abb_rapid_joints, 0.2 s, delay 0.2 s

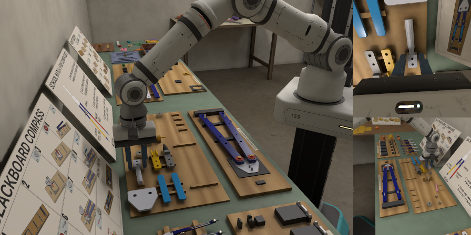R joints 32 58 71 0 51 101, 630 -355 24, 0 0 -100, 73 -69 0, 30. Torso joints 505. Base. Camera 1147 132 511, -74 -50 -44, -55 83 -1
MoveAbsJ [32.0,57.9,70.9,0.2,51.2,101.3], vmax, fine, tool0;
g_MoveTo 29.6;
Set_torso [505.0];
Set_base [0.0,0.0,0.0];

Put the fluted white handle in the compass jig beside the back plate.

MoveAbsJ [32.0,57.9,70.8,0.2,51.3,101.3], vmax, fine, tool0;
g_MoveTo 0.0;
